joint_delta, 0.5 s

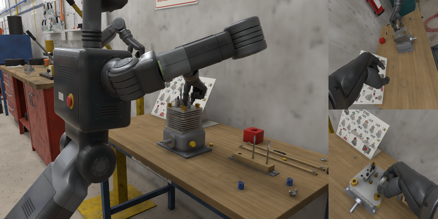R joints 120 39 -112 128 -116 54 -87, 419 -38 974, -5 25 -97, 97 23 0, 15, tips 15 26 124, 15 68 126, 6 44 74, -10 40 66, -21 39 59. L joints 86 74 -45 96 114 -96 -30, 410 364 1113, -1 0 -100, -50 87 0, 15, tips 15 -26 124, 15 -68 125, 7 -43 74, -10 -40 66, -22 -39 60. Torso joints 251. Base. Camera -352 -892 1233, 58 78 -24, 80 -60 -1

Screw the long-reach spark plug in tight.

R500500500500500500500485t503531489i505467488m500500497r500500498l500500498 L500500500500500500500499t500500500i500500500m500500500r500500500l500500500 B500500500
